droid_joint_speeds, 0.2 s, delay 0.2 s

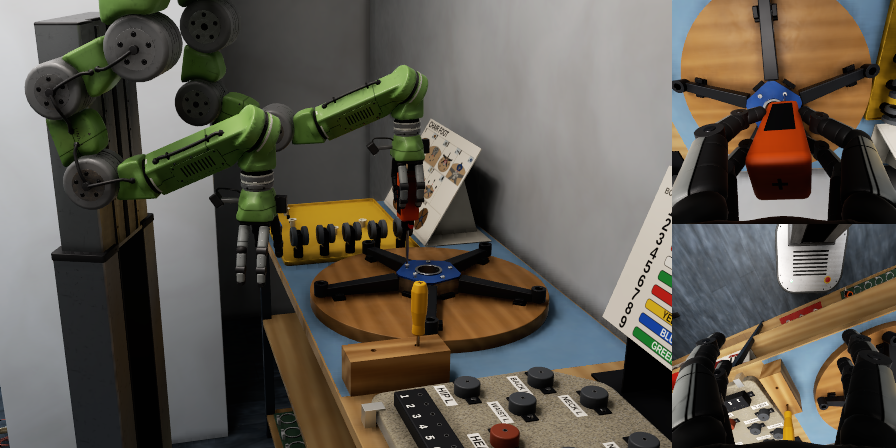R joints -5 -65 68 111 119 150 34, 264 -182 219, 0 0 -100, 0 100 0, 126, tips 18 -74 147, 18 74 147, -18 74 147, -18 -74 147. L joints 2 -10 68 57 61 -148 -16, 509 211 237, 3 -1 -100, -27 96 -1, 34, tips 20 22 145, 18 -27 146, -18 -25 146, -18 25 146. Torso joints 835. Base. Camera 629 -1594 782, -15 94 -32, 99 15 -1

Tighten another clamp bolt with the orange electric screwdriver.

[0.00, 0.00, 0.00, 0.00, 0.00, 0.00, 0.00, 0.00, 0.000, 0.000, 0.000, 0.000, 0.000, 0.000, 0.000, 0.000, 0.000, 0.000, 0.000, 0.000, 0.00, 0.01, -0.01, 0.00, -0.01, 0.01, -0.01, 0.85, 0.000, 0.000, 0.000, 0.000, 0.000, 0.000, 0.000, 0.000, 0.000, 0.000, 0.000, 0.000, 0.000, 0.000, 0.000, 0.00]
